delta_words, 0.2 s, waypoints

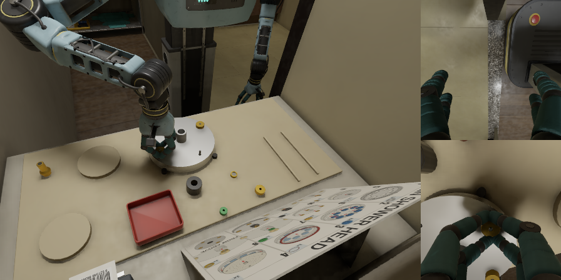R -98 503 427, 0 100 0, -100 0 -1, 0, tips 19 -7 131, 19 3 130, -19 8 131, -19 -3 129. L 274 780 1021, 0 100 0, -91 0 -41, 112, tips 19 66 131, 19 -66 131, -19 -66 131, -19 66 131. Base. Camera 1358, 6 73 68, 100 -8 0

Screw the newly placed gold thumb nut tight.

R right 1 up 1 tipaway 0 open 1t499507497i500491496m500488494r500507497 L right 0 B500500500
